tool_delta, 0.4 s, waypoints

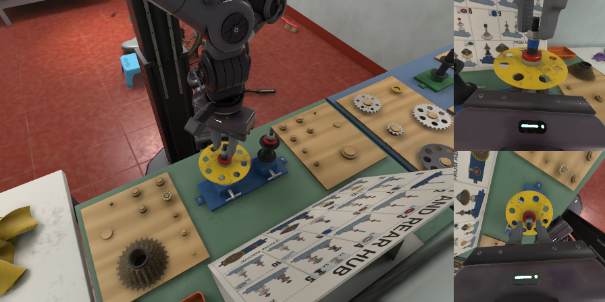R -3 466 366, 0 100 0, -88 0 48, 27. L -4 554 368, 24 21 -95, -97 0 -25, 24. Base. Camera 653, 0 80 61, 100 0 0

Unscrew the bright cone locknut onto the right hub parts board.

R500500500500500534500 L500500500500500500477 B500500500
